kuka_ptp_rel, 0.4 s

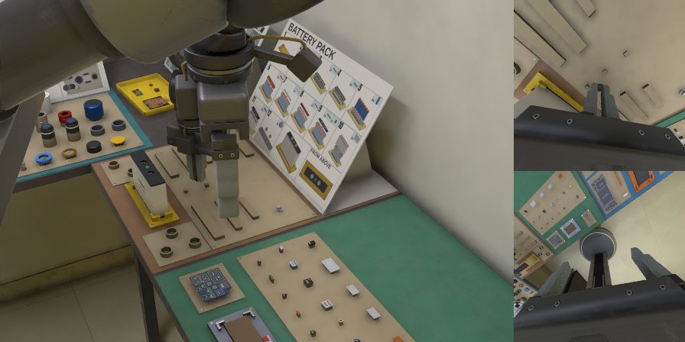R joints 120 18 -95 131 -74 24 -154, 372 -107 458, 0 0 -100, 0 -100 0, 110. L joints 50 69 -97 94 -45 -17 -15, 335 515 46, 0 0 -100, 83 -56 0, 8. Torso joints 920. Base. Camera 350 -723 868, 8 83 -55, 99 -10 -1

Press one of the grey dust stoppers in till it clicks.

L: PTP_REL {A1 -0.36, A2 4.24, A3 2.48, A4 9.44, A5 -3.44, A6 -3.57, A7 19.20}
L: GRIP(0.3)
